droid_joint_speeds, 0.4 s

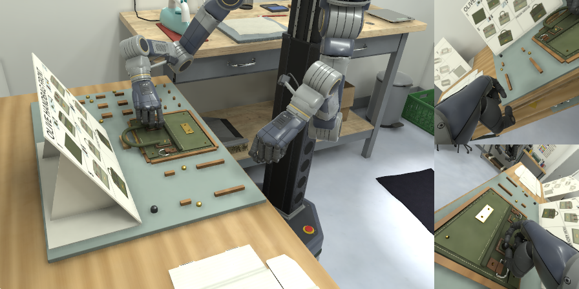R joints 43 39 -57 91 61 -85 -45, 479 -124 24, 0 -1 -100, 35 94 -1, 1, tips 11 37 106, 23 61 108, 6 45 70, -10 41 62, -22 41 56. L joints 40 15 -17 121 27 -102 -24, 418 272 75, 0 0 -100, -97 26 0, 10, tips 18 -29 107, 17 -65 108, 7 -43 74, -10 -40 66, -21 -39 60. Torso joints 553. Base. Camera 1077 735 640, -60 -58 -55, -72 70 4

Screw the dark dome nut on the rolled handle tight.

[0.00, 0.00, 0.00, 0.00, 0.00, 0.00, 0.00, 1.00, 0.008, 0.001, -0.002, -0.006, 0.004, -0.001, 0.000, 0.000, 0.000, 0.000, 0.000, 0.000, 0.000, 0.000, 0.000, 0.00, 0.00, 0.00, 0.00, 0.00, 0.00, 0.00, 0.89, 0.000, 0.000, 0.000, 0.000, 0.000, 0.000, 0.000, 0.000, 0.000, 0.000, 0.000, 0.000, 0.000, 0.000, 0.000, 0.000, 0.000, 0.000, 0.000]
